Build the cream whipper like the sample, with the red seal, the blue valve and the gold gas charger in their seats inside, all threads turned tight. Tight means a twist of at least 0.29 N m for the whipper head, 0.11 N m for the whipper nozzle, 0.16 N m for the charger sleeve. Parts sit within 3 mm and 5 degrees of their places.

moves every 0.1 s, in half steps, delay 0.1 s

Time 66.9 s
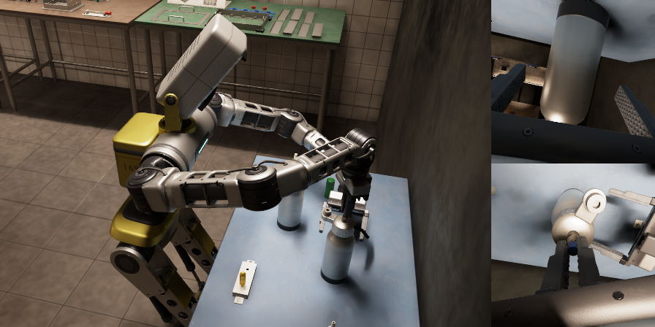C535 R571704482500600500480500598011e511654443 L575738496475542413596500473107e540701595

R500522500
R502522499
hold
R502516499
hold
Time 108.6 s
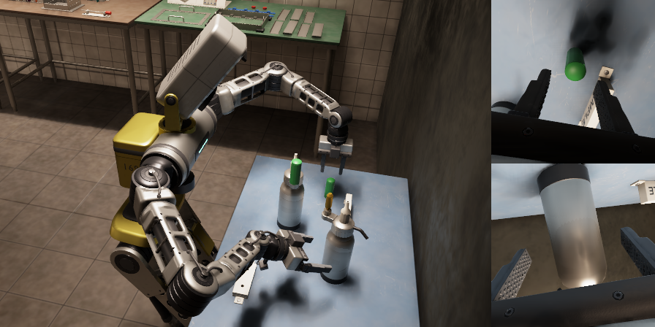C535 R558739478586542529468500595107e477690403 L579737575500600500598500481052e528670624

hold
hold
hold
R517508507 L501516497
R536516513498500501500 L505534496
R551526518 L506554498
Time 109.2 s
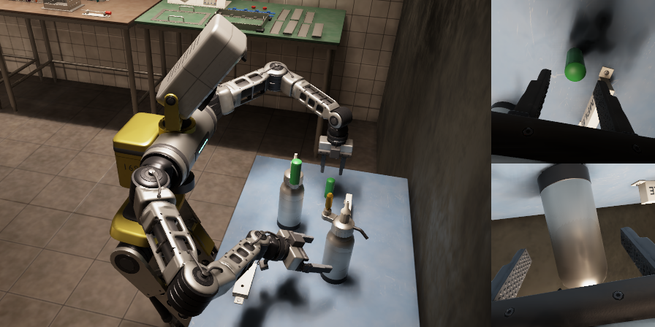C535 R560740479586542529468500595107e481691405 L579740575500600500598500481052e529672624

R558528520 L502562499
R551526518 L500556500
R541520513 L500540500
R522510507 L500520500
R507502502500500500460 L500506500500500500460
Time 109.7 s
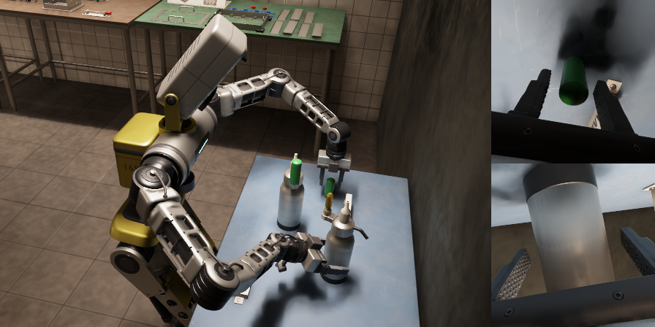C535 R573746483586543529468500595107e489695411 L580753575500600500598500481052e530676622

R500500500500500500460 L500498500500500500460
R499500498500500500460 L500498500500500500460
R500500500500500500460
R500500500500500500490
R500500500500500500490
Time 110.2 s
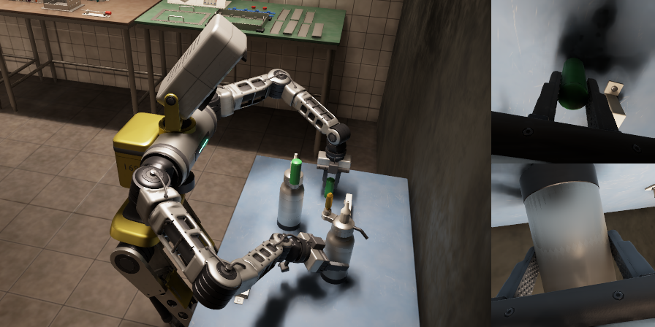C535 R573746483586543529468500595078e489695411 L580753575500600500598500481028e530676622

R500500500500500500490
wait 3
L500498500
L500490500
L499476496500496500500
L496450482500484500500e501478497
L494424464500470500500e505464490
L489410438500446500500e513460476
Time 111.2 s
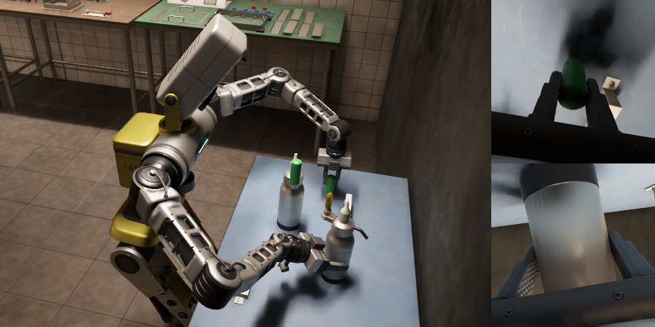C535 R573746483586543529468500595078e489695412 L579745572500600500599500489028e530672622

Re502496499 L482410417500426500500e522460461
L481410407500418500500e525458451
L480410405500416500500e525454443
L480410405499416503500e522450435
L480410405498416501500e518448430
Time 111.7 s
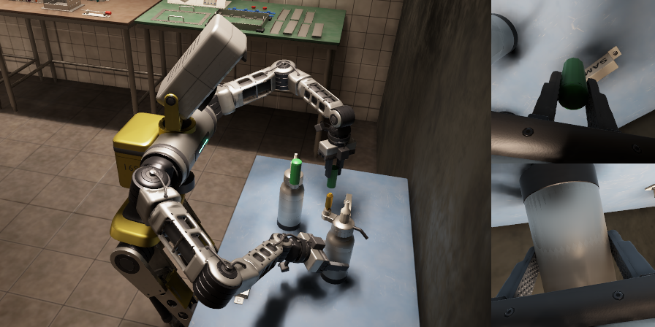C535 R573746483586543529468500595078e489694412 L575721550500600500584499555028e536660608

L481410407500416500500e514448425
L481410407500416500500e509446421
L482412405498414501500e502446415
L481414403500414500500e494448409
L481416401500412500500e488450403
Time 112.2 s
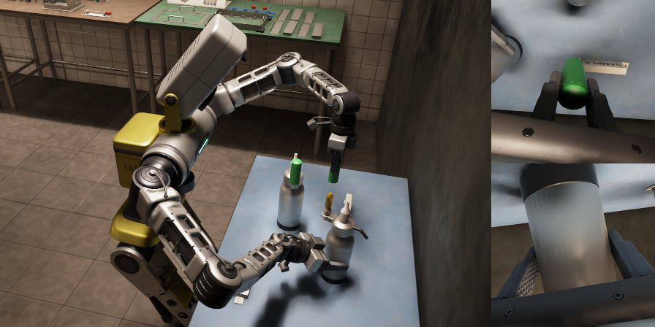C535 R573746483586543529468500595078e489694412 L570697524500600500520500598028e538645586

L478422400500408500500e479454397
L479432397499406498500e472462393
L480446399499410498500e469474392
L484466417500426500500e471490410
L489484443498446501500e480498437
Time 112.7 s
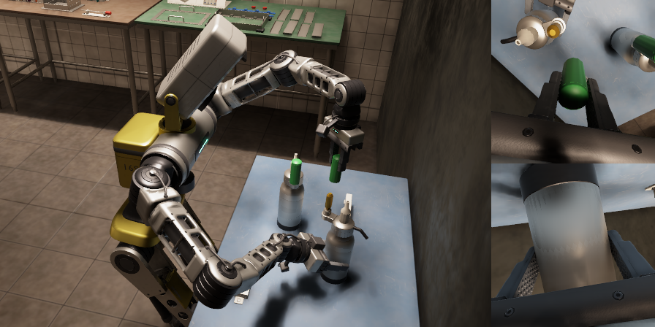C535 R573746483586543529468500595078e489694412 L564678497500600501442499581028e531637558

L495494472497472499500
L499498492
hold
hold
hold
L490508491
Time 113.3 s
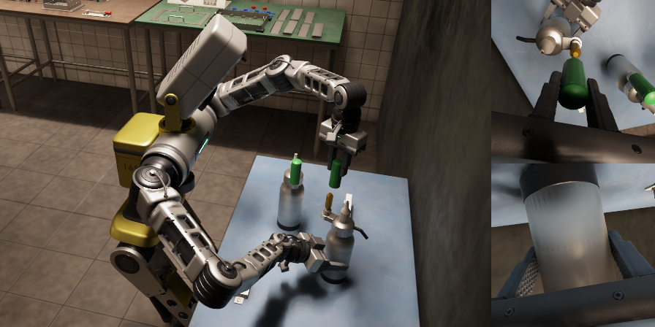C535 R573746483586543529468500595078e489694412 L563677492500600500428500570028e529637554

L483514482
L487524486
L496532495
L500542500
L500546500
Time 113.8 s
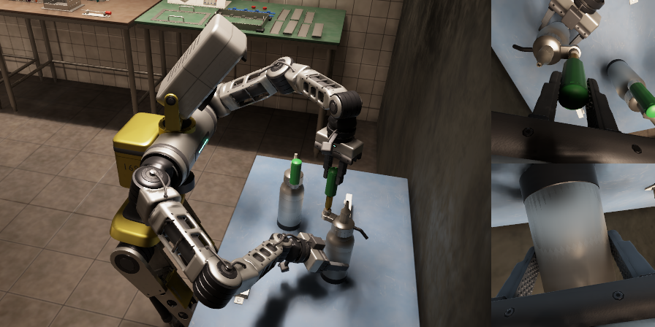C535 R573746483586543529468500595078e489694412 L560684489500600500428500570028e531639554

L500548500
L500546500
L500536500
L500522500
L500510500e497498499
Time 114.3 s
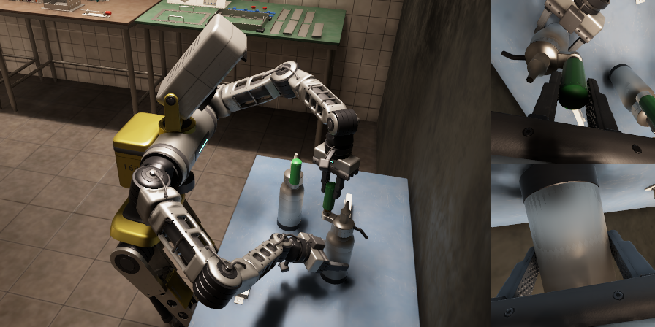C535 R573746483586543529468500595078e489694412 L560695489500600500428500570028e534643556

L500504500
hold
hold
L501500502500492500500
L501502502500484500500
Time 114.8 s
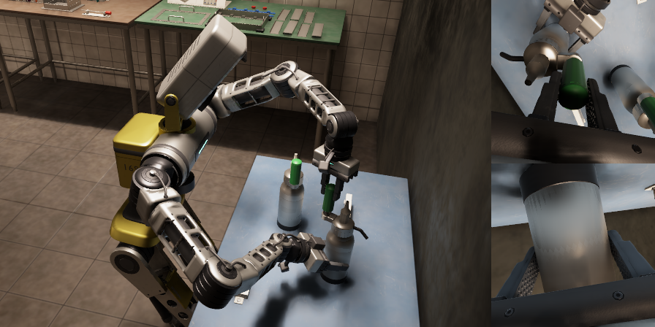C535 R573746483586543529468500595078e489694411 L560695489500600500427500568028e533642556

L500504500500472500500
L500506500500462500500
L500506500500454500500
L500504500500448500500
L500504500500444500500e494490496
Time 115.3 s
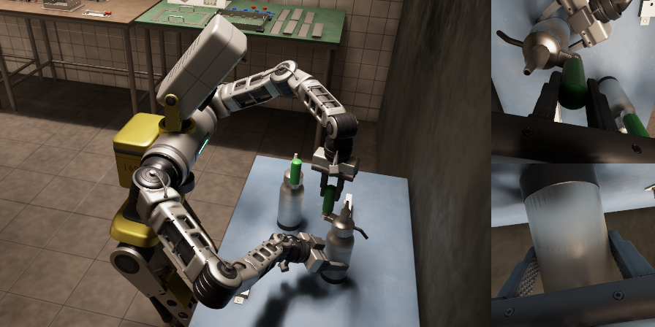C535 R573746483586543529468500595078e489694411 L561697489500600500407500537028e533642556

L500504500500444500500
L500502500500450500500
L500502500500462500500
L500502500500478500500
hold
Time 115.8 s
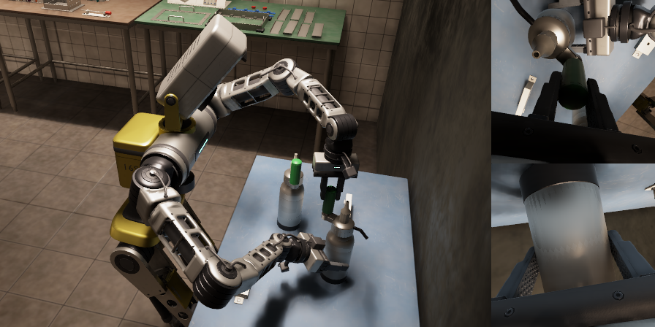C535 R573746483586543529468500595078e489694411 L560697489500600500400500499028e532640556

hold
hold
L501506502
L501512502
L500510500
L500506500501508502500
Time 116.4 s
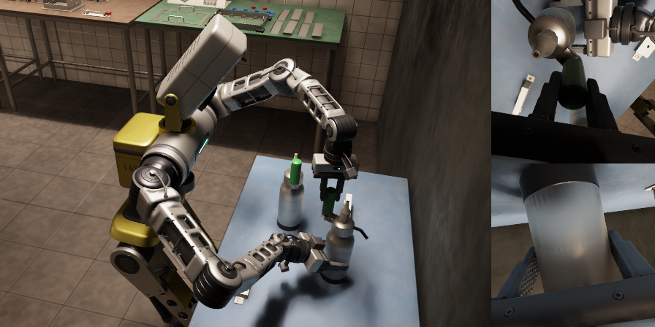C535 R573746483586543529468500595078e489695412 L560698489501600500400500499028e532640556

L500504500501548502500e502504499
L500500500500592500500
L500500500501614502500
L500500500501618502500e511518502
L498500501500618500500
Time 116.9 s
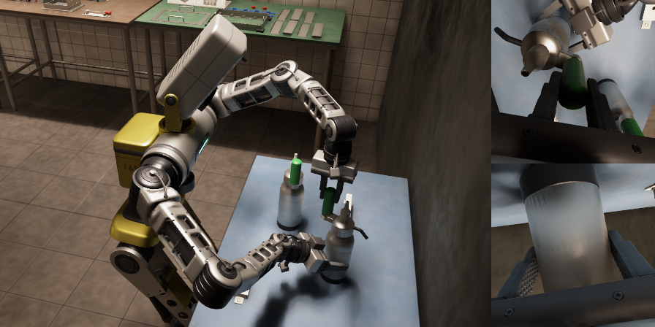C535 R573746483586543529468500595078e489694411 L560698489500600500421500561028e534643557

L497500499500618500500
L498500501501618502500e508516499
L498500501501618502500
L498500501500618500500
L498500501500618500500e506514500
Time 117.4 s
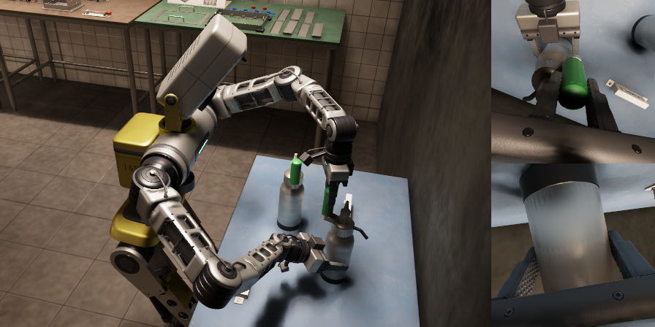C535 R573746483586542529468500595078e489695411 L560698489500600500518500598028e537648558

L498500501500618500500
L498500501502618499500
L498500501502620499500e504512501
L500500500500620500500
L501500502500618500500
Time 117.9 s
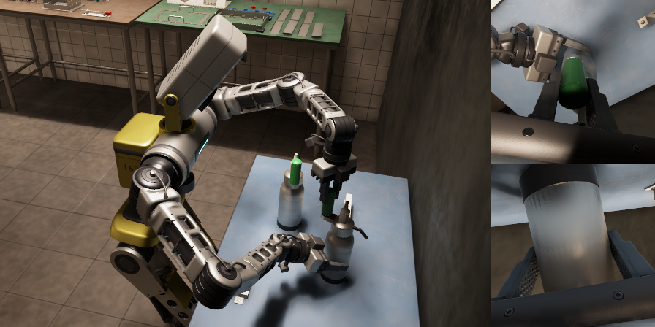C535 R573746483586542529468500595078e489695411 L560699489500600500596500529028e538652558

L501500502500618500500e504508501
L500500500500618500500
L500500500500618500500
L500500500500618500500e503510501
L501500502500618500500
